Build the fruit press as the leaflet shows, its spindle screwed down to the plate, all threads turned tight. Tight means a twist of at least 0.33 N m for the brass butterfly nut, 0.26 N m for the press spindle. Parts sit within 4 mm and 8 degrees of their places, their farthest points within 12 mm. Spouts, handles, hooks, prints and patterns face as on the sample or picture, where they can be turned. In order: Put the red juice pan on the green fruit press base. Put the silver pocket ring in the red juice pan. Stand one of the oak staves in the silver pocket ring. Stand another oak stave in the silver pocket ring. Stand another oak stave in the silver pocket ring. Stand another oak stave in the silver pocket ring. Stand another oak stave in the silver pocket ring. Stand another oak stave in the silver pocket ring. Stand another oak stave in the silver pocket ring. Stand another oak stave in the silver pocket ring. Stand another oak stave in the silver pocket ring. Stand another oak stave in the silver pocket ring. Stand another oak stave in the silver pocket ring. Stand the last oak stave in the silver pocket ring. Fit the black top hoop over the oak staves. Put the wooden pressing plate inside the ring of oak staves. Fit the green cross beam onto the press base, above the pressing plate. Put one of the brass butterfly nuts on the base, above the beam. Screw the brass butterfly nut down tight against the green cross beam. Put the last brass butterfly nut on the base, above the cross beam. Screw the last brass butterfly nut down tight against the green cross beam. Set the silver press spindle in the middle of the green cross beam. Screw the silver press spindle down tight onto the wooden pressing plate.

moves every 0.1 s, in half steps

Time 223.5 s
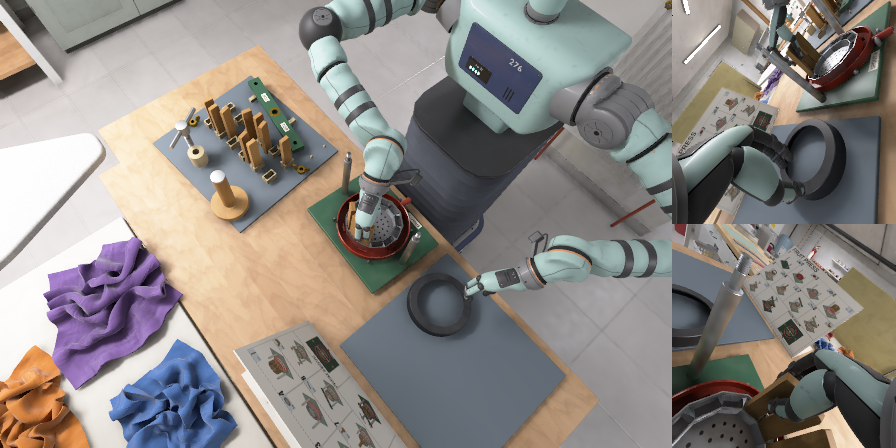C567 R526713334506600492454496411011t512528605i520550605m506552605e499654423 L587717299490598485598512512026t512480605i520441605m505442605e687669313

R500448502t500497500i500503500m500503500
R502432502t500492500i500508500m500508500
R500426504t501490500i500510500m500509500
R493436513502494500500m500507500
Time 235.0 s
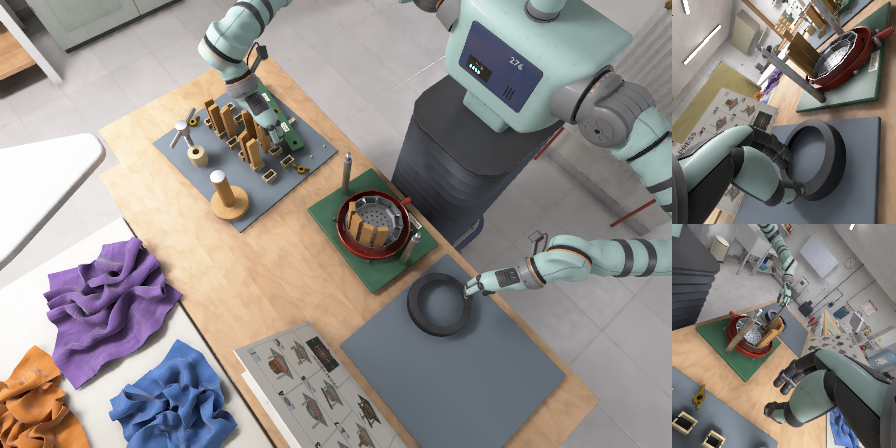C567 R472686379501600499561498421020t513523605i520556606m506556605e489649460 L587717299490598485598512512026t512480605i520441605m505442605e687669313

R422512561502478502500e499526478
R439520549502482504500e499536472
R458530535502488504500e501538474
R478542521502494502500e504544481
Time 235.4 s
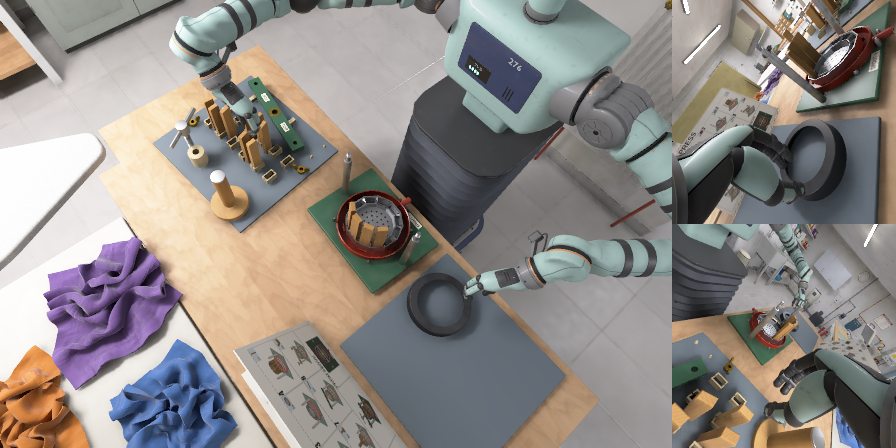C567 R458692390500600499572499430020t513523605i520556606m506556605e489656456 L587717299490598485598512512026t512480605i520441605m505442605e688669313

R491554511
R498556504
R502548502
R502526502
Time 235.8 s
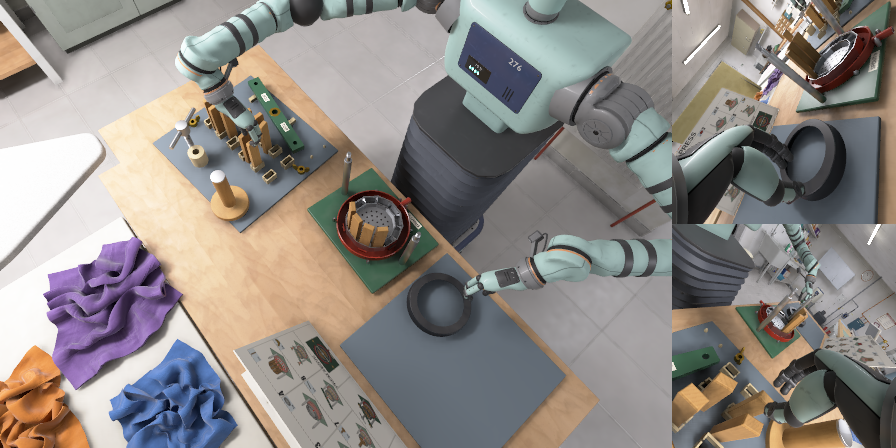C567 R457704390500600500572500430020t513523605i520556606m506556605e490663455 L587717299490598485599512512026t512480605i520441605m505442605e688669313

hold
hold
hold
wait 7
R506502497
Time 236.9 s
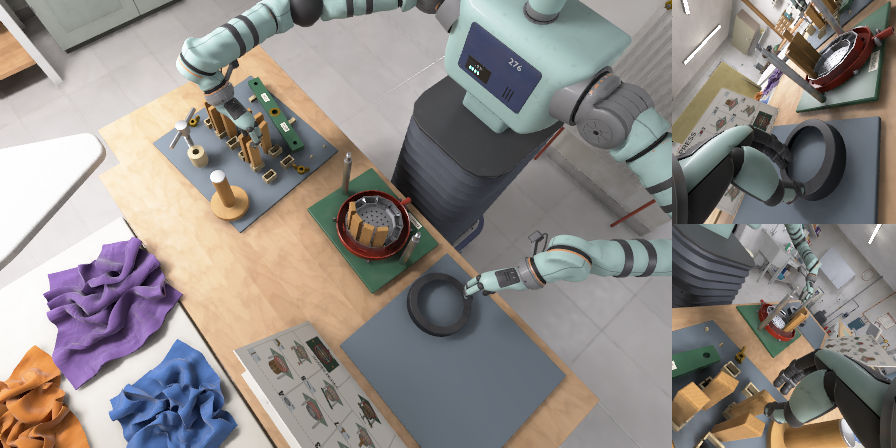C567 R457704390500600500572500430020t513523605i520556606m506556605e490664455 L587717299490598485598512512026t512480605i520441605m505442605e688669313

R509508493500502500500
R507514495500504500500
R504518500
R502518502
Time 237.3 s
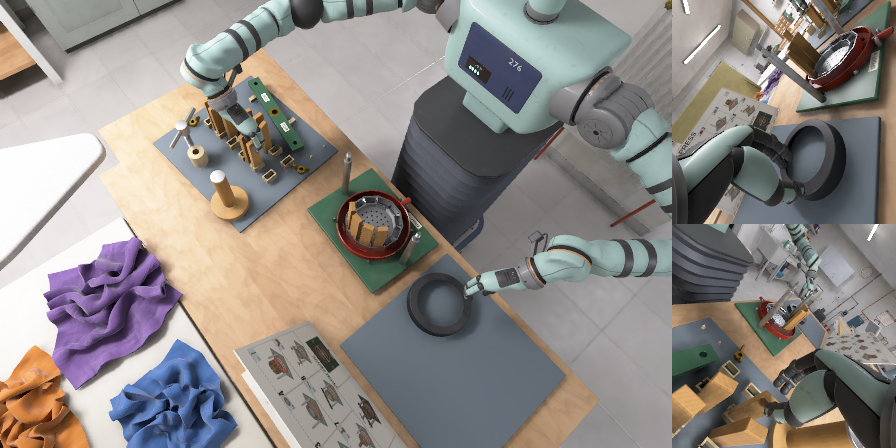C567 R458706389500600500571500429020t513523605i520556606m506556605e490666455 L587717299490598485598512512026t512480605i520441605m505442605e688669313

R502518504
R502518504
R500518502
R500510502
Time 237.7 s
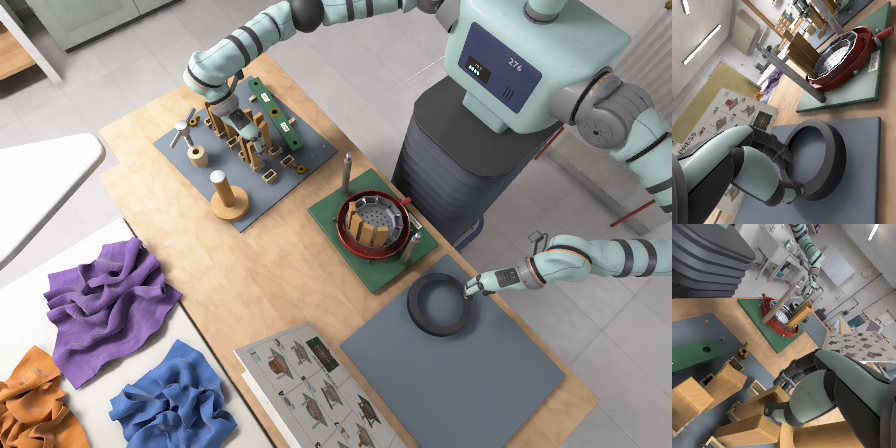C567 R458711389500600500571500429020t513523605i520556606m506556605e490668455 L587717299490598485598512512026t512480605i520441605m505442605e688669313

hold
hold
R499496506t500504500i500496500m500497500
R497496508t500507500i500493500m500495500
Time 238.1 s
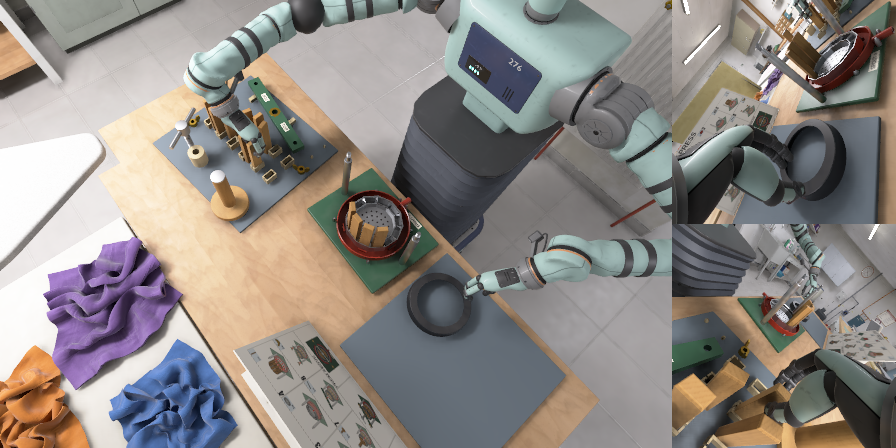C567 R458712389500600500571500429019t513524605i520555606m506555605e490669455 L587717299490598485598512512026t512480605i520441605m505442605e688669313

Rm500495500
Rt500506500i500493500m500495500
R500498502t500501500m500495500
Rt500504499i500497499m500499500
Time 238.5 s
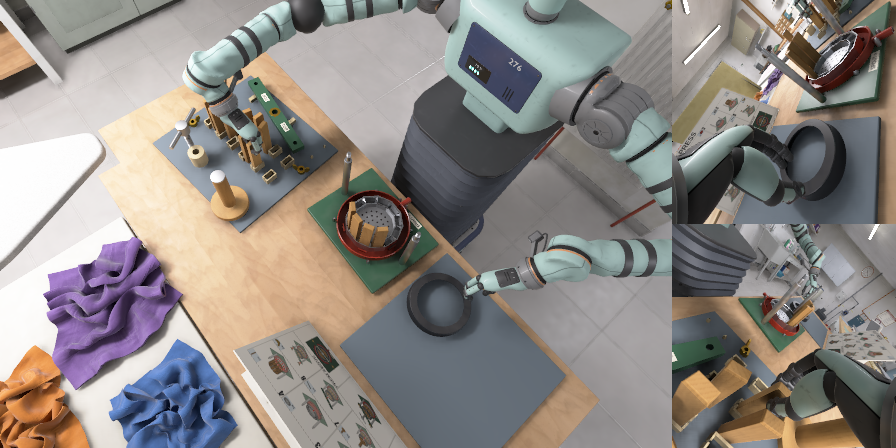C567 R457712390500600500571500429009t513528605i520549606m506550606e490668455 L587717299490598485598512512026t512480605i520441605m505442605e688669313

Rt501509497i499496498m500498498
Rt501514495i499495497m499497497
Rt501514495m499495497
Ri499494498
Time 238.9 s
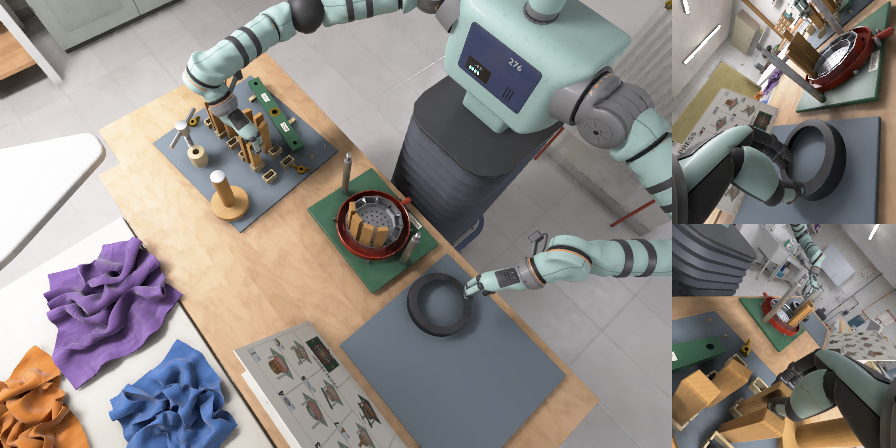C567 R457712390500600500571500429007t513530605i520549606m505550605e490669455 L587717299490598485598512512026t512480605i520441605m505442605e688669313

R502494502t501512496i499493498
R502486502
R502476502
R502464502
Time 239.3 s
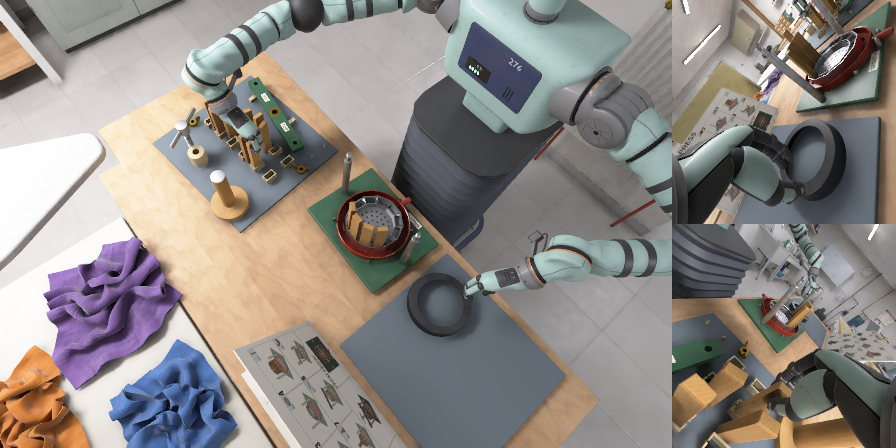C567 R457711390500600500571500429007t513530605i521549606m505550605e490667455 L587717299490598485598512512026t512480605i520441605m505442605e688669313

R504454502
R515442494
R530436484500502500500
R555448472500504500500
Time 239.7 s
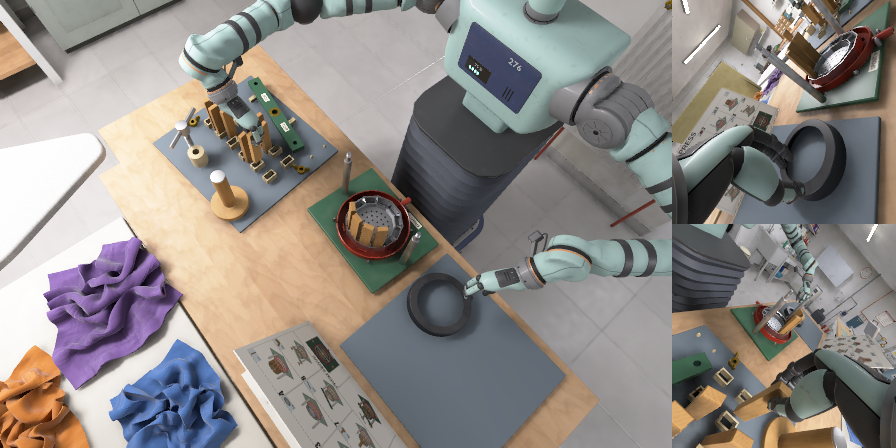C567 R460698388500600500570500429007t512530605i521549606m505550605e489662457 L587717299490598485599512512026t512480605i520441605m505442605e688669313

R580462457500504498500
R591476451500504498500
R593482449500504498500
R593486449500506498500
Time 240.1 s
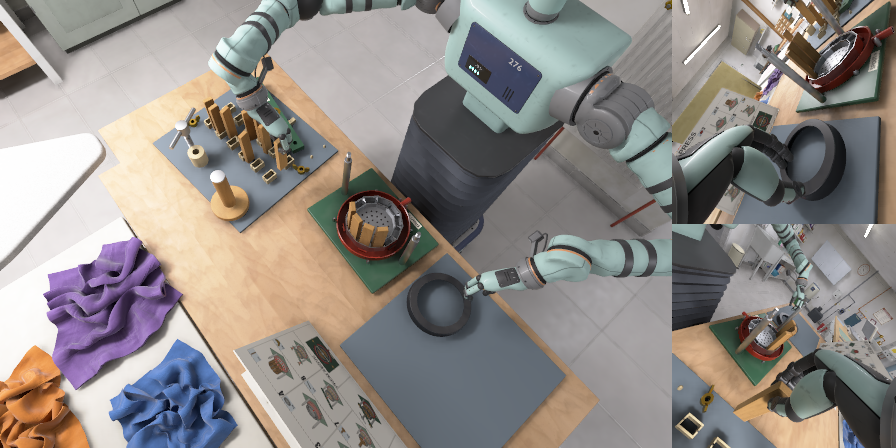C567 R477693379500600501568501427007t512530605i521549606m505550605e489662458 L587717299490598485598512512026t512480605i520441605m505442605e688669313

R595488449498506498500e502498482
R595490451498504500500
R597490453498504500500t502511496i498492497m500495498
R598490457498506498500
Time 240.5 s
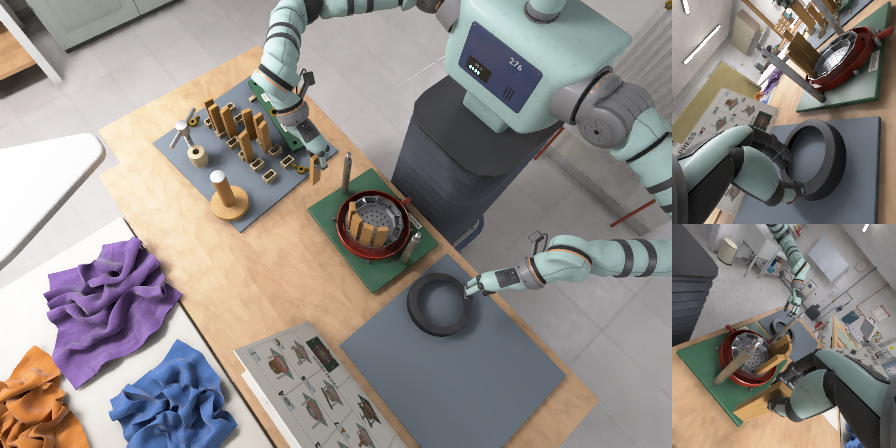C567 R497691367499600500565501424007t512530605i521549606m505550605e490661453 L587717299490598485599512512026t512480605i520441605m505442605e687669313

R600492462500506498500
R601492468500504498500
R601492472498504498500
R599494464498504500500
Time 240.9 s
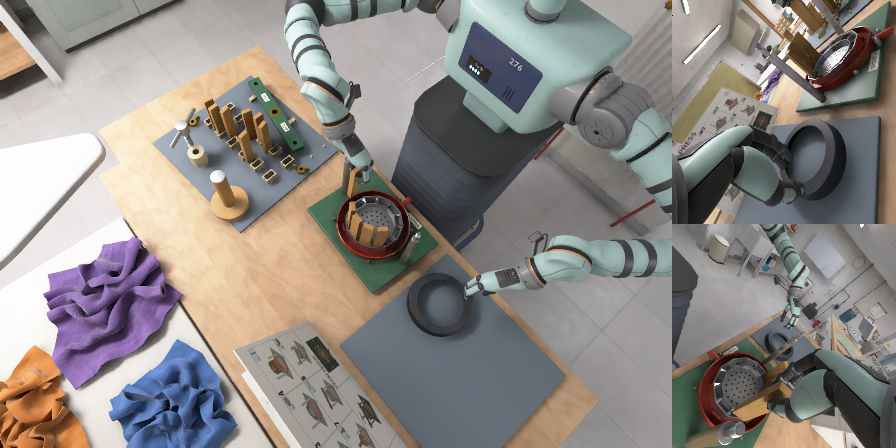C567 R519690359500600500562500422007t513529604i520548606m505550605e491660444 L587717299490598485598512512026t512480605i520441605m505442605e687669313

R593498453500504500500
R584502440500504498500
R570508429498504498500
R546518426498506500500
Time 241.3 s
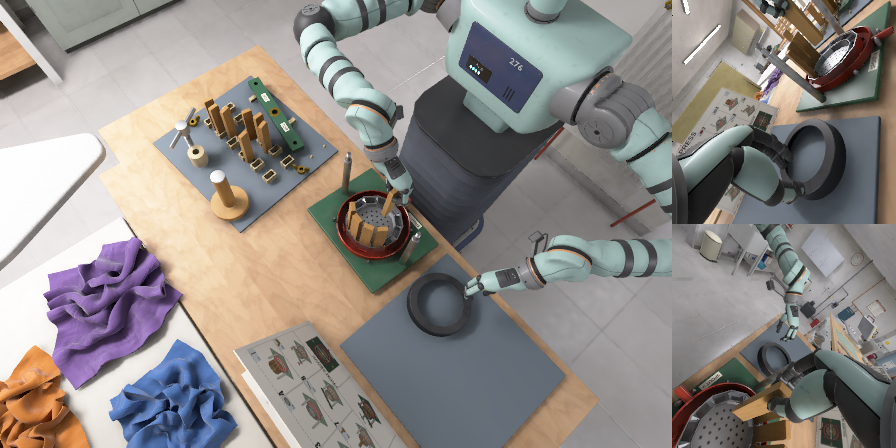C567 R541691344500600501559500419007t513529604i520548606m505550605e497659428 L587717299490598485598512512026t512480605i520441605m505442605e687669313

R522528431
R505534455498502500500
R498534482
R496520496
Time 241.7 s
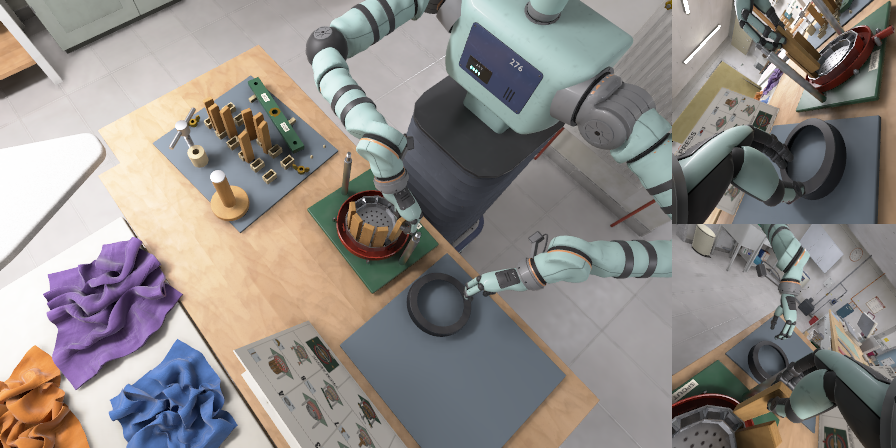C567 R544697333500600501558500418007t513529604i520548606m505550605e503663419 L587717299490598485598512512026t512480605i520441605m505442605e687669313

hold
hold
R500498502
hold
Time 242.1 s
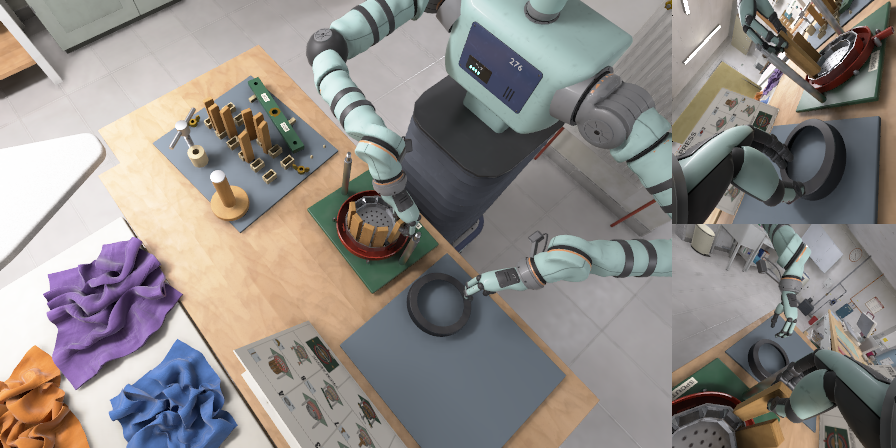C567 R543699333500600500557500418007t513529604i520548606m505550605e503664419 L587717299490598485598512512026t512480605i520441605m505442605e687669313

hold
Rt503512496
hold
hold
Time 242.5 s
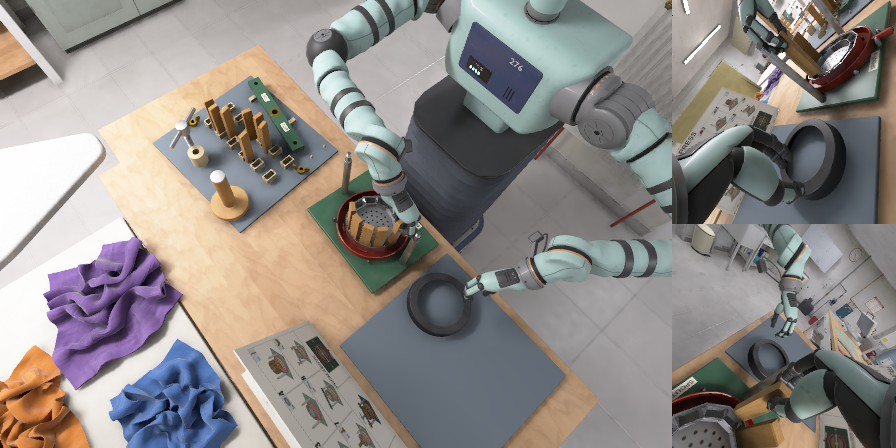C567 R543699333500600500557500418007t513529605i520548606m505550605e503664419 L587717299490598485598512512026t512480605i520441605m505442605e687669313

hold
hold
R498496504
hold
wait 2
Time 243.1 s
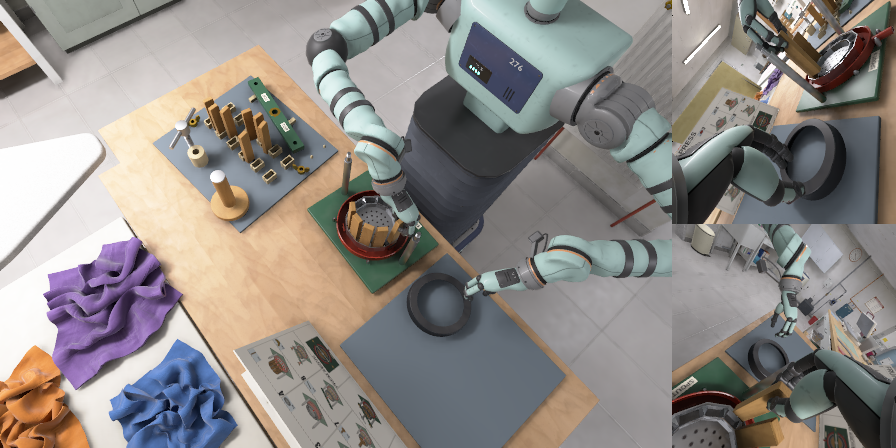C567 R543699333500600500557500418007t513529605i520548606m505550605e503664419 L587717299490598485598512512026t512480605i520441605m505442605e687669313

R495502509498506498500
R490506515496508496500
R491514513498506498500
R497522506
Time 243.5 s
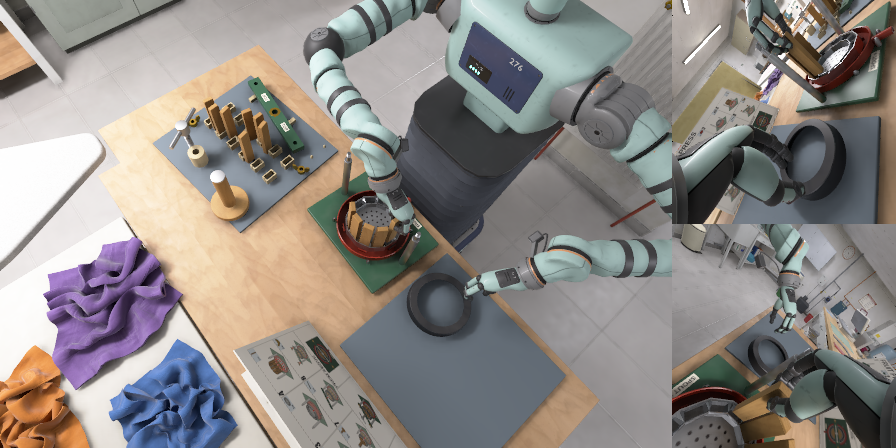C567 R541701335501600498554498416007t513529605i520548606m505550605e501666422 L587717299490598485598512512026t512480605i520441605m505442605e687669313

R500524502
R500524502
R500524504
R500522504
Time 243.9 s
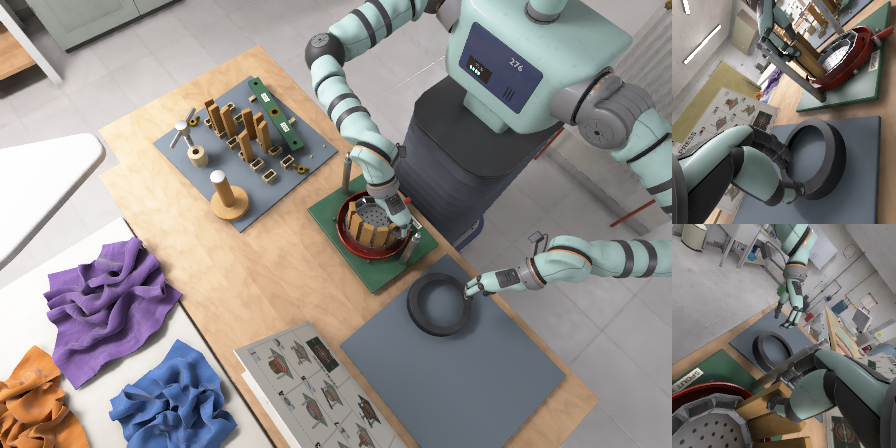C567 R541708335501600499554498416007t513529605i520548606m505550605e502670423 L587717299490598485598512512026t512480605i520441605m505442605e687669313

R500512504498500500500
hold
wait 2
R500498502t501506499i499496499m500498500
Rt500499500i500499500m500499500
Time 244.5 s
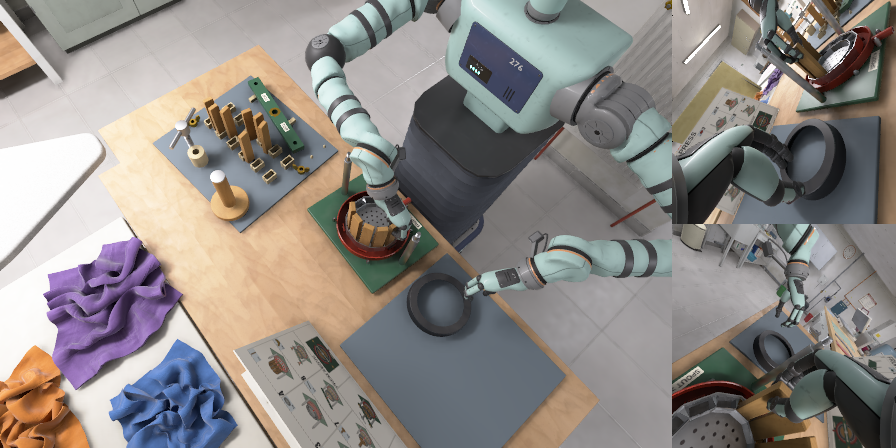C567 R542709335501600498554497416008t513529605i520549606m506550605e502671423 L587717299490598485598512512026t512480605i520441605m505442605e687669313

R500496502i500501500m500501500
R500492504t500499500i500502500m500502500
R500472504t500499500i500503500m500503500
R498448502t500498500i500503500m500503500
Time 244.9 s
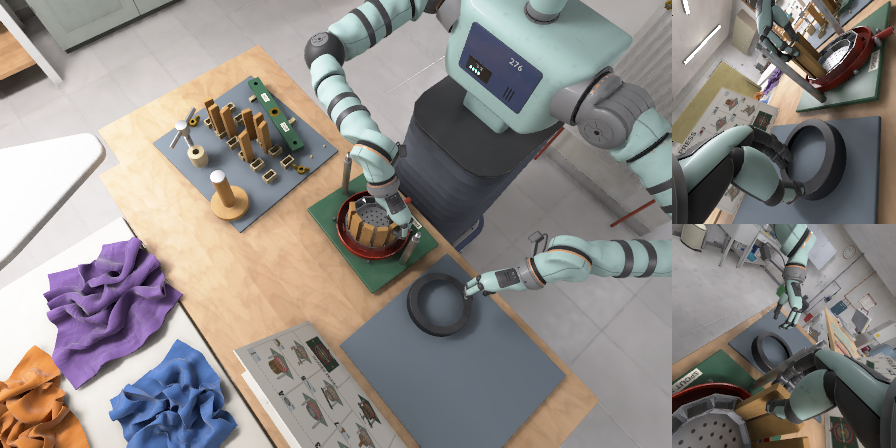C567 R541705335501600498554498416012t513527605i520551606m506552605e502669423 L587717299490598485598512512026t512480605i520441605m505442605e687669313

R500430502t500492500i500509500m500508500
R501426506t500490500i500510500m500509500
R489438511
R476454519500496500500
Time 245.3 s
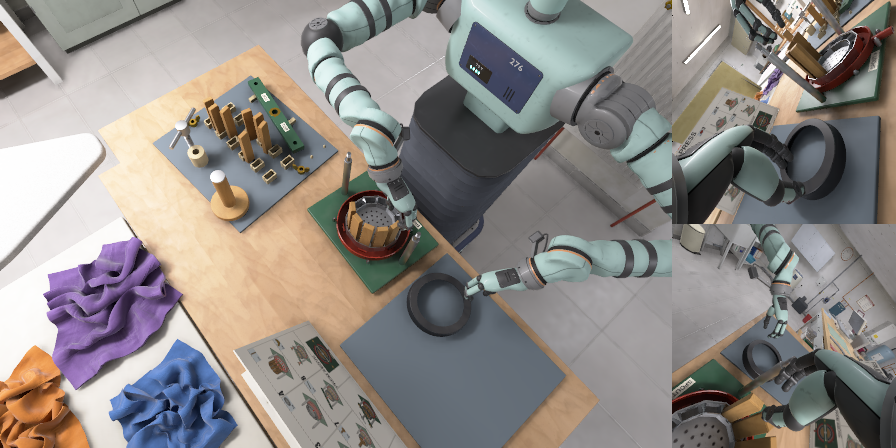C567 R540692336501600498554498416030t513518605i520561606m506561605e500661423 L587717299490598485598512512026t512480605i520441605m505442605e687669313

R458466533500494500500
R439476545502494500500
R420484558502490500500
R409488565500488500500
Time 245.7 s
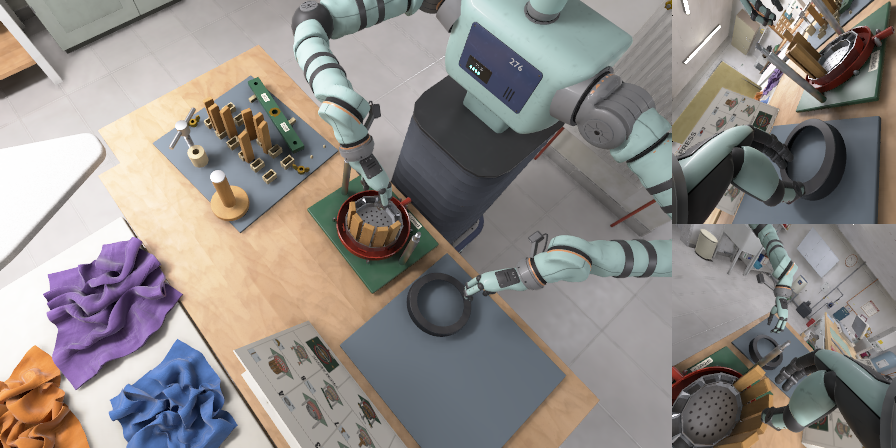C567 R525687346501600498560498420032t513517605i520561606m506562605e495659432 L587717299490598485598512512026t512480605i520441605m505442605e687669313

R403492570500488500500
R401496570502488500500
R401498570502488500500
R401498570502488502500
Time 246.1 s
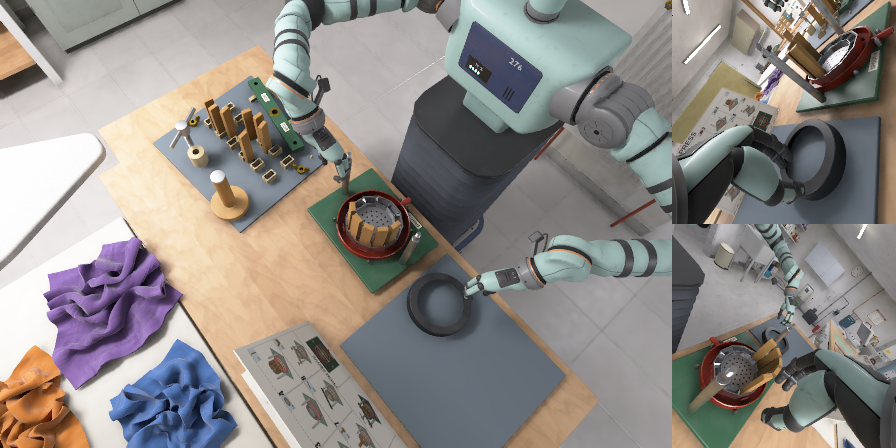C567 R506686359502600498566498425032t513517605i520561606m506562605e491660446 L587717299490598485598512512026t512480605i520441605m505442605e688669313

R401500570502488502500
R401500570502488502500
R401500570500488502500
R401500570500488502500
